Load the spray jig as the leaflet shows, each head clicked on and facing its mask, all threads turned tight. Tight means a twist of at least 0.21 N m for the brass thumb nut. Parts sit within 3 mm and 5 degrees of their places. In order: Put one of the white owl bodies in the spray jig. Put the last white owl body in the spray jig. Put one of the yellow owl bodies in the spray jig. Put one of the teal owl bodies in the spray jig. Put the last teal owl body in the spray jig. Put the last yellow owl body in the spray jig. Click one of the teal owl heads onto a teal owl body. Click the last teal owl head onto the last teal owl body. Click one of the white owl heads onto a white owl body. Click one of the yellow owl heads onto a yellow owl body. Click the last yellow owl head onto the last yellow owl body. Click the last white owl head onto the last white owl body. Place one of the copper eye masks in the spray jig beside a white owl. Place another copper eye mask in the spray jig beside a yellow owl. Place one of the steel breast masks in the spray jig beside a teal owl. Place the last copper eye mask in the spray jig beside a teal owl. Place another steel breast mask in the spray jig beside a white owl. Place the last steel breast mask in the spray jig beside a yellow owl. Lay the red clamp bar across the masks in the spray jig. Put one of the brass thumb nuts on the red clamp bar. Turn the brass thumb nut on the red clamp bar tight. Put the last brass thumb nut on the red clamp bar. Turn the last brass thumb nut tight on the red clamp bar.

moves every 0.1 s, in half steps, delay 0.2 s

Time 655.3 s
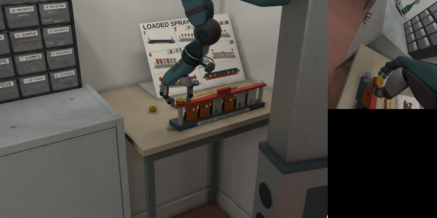C525 R509611509518595525402517505035t515522624i524571625m506572625e505470510

Rt500504500i500495500m500495500
Rt500499500i500495500
Ri500495500m500495500
Ri499500500m500495500
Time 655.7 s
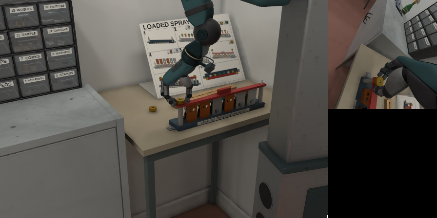C525 R509611509518595525402517506025t515525624i524565626m506566625e505470510

Rm500495500
R503500499t500501500i500497499m501500500
Rt501511498i499492498m500496498
Rt502520495i499488497m500492496
Rt502527491i498485495m499487494
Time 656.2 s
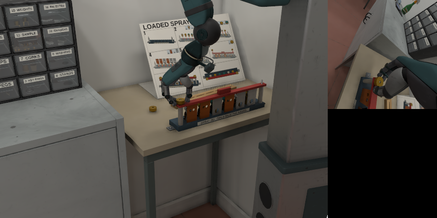C525 R509611509518595525402517506023t515525624i524563626m507562626e505470510

Ri498485495
Ri497484494m499487494
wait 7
R503498499
R506498501498502499500
R506498501491516500500
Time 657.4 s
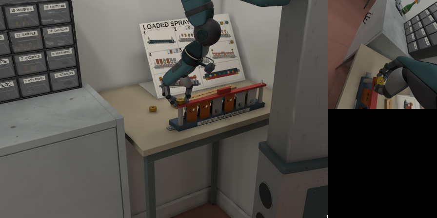C525 R509611509518595525402517506018t516528624i525562625m506561625e505470511

R505498502483532503500
R505498504480542506500
R505498504478546505500
R505498504480546506500
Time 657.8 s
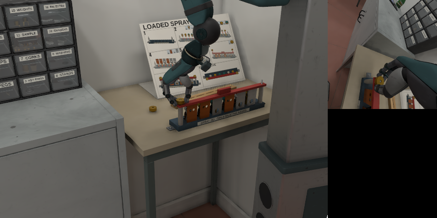C525 R509611509520597512404516522018t513529623i525563626m506561625e506469512

R506498507479546508500
R508498508481548509500t508523493i496483494
R508498506482548512500
R509498504482548512500t511523492m500487495
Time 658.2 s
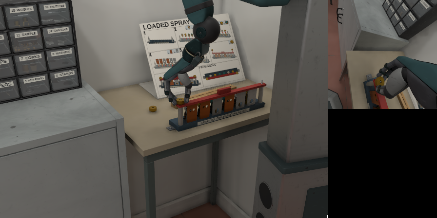C525 R509611510515599492415516550017t509529623i525562625m506561625e508469515

R509500504483546514500
R512500503485544515500t514523492
R512500503485540513500t516523492
R508500501490526509500
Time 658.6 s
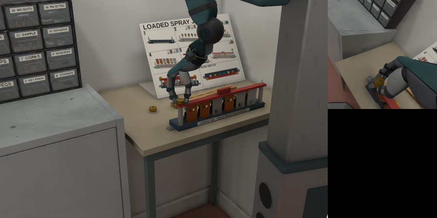C525 R509611510499598479433515572016t506530623i525560625m507562625e509471518

R507500499495512502500t518523493i496485494m498485494
hold
Rt520523492
hold
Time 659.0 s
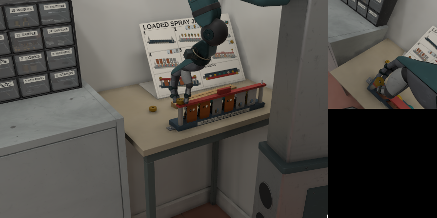C525 R509611510493597475440516578016t506531623i525560625m506563625e509472518

hold
R501500498500500500500t521524491i496484493m499485493
hold
hold
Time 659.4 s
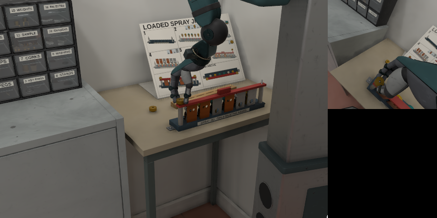C525 R509611510493597475440516578016t507530623i525560625m506562625e509472518

hold
Rt511515496i497490496m500491496
Rt502503500i499498500m500498500
Rt500498500i500502500m500502500
Rt501496500i501504500m500503500
Rt503492500i500510499m500507499
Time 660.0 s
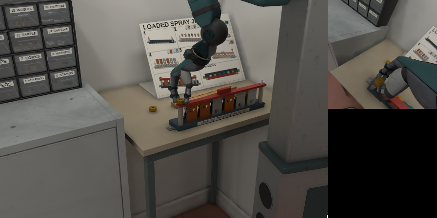C525 R509610510493597475440516578018t505529623i525561626m506564625e509472518

R502500501t507491501i500511500m500508500
Rt507495501i499508500
Rt506499501i499503500m500502500
Ri499500500
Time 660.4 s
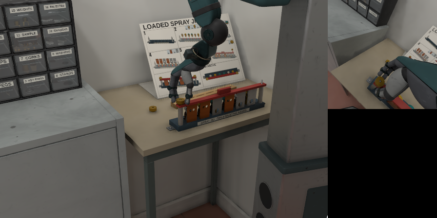C525 R510610510493597475440516578035t510521623i525571625m506571625e509472518

hold
hold
Rt501500500
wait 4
R501484503t500499500i500501500m501502500
R500468504502500501500
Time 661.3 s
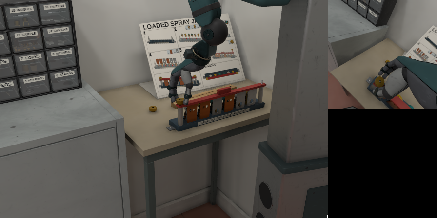C525 R510610510493597475440516578035t515521624i524572625m506572625e509472518

R490464517504498500500
R480474530507494499500i500501500
R465492550512490499500
R456510566514486498500
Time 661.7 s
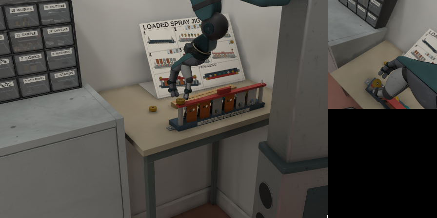C525 R509606511493597476440515578038t515521624i524573625m507574625e510467519

R453534571516486498500
R454552569516486498500
R455562567516484498500
R455564567517484497500
